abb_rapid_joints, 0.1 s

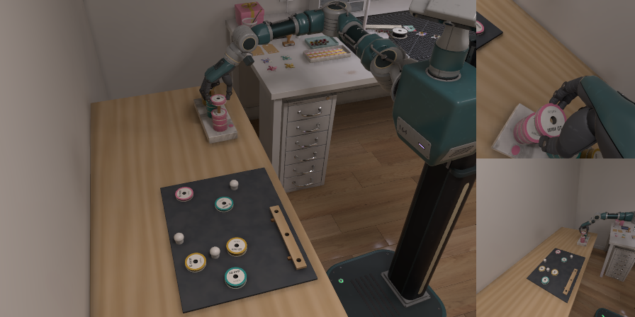R joints 51 96 -55 96 90 -48 6, 478 -518 161, 1 1 -100, 100 -7 1, 49, tips 15 13 125, 24 77 125, 6 78 126, -10 42 56, -22 42 51. Torso joints 656. Base. Camera 825 700 948, -25 -72 -64, -94 34 -3
MoveAbsJ [50.7,96.5,-54.7,95.8,90.3,-48.3,5.6], vmax, fine, tool0;
g_MoveTo 48.7;
Set_thumb [15.3,13.4,124.6];
Set_index [24.1,76.8,125.3];
Set_middle [6.2,77.5,125.7];
Set_ring [-9.8,42.4,55.9];
Set_little [-22.0,42.0,51.2];
Set_torso [656.2];
Set_base [0.0,0.0,0.0];

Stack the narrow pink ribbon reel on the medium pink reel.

MoveAbsJ [49.7,96.4,-55.9,95.9,90.0,-46.1,5.9], vmax, fine, tool0;
g_MoveTo 33.8;
Set_thumb [15.6,24.4,123.6];
Set_index [23.6,71.8,124.7];
Set_middle [6.1,71.7,124.5];
Set_ring [-9.8,42.6,55.6];
Set_little [-21.5,41.6,51.5];
Set_base [0.0,-0.2,0.0];
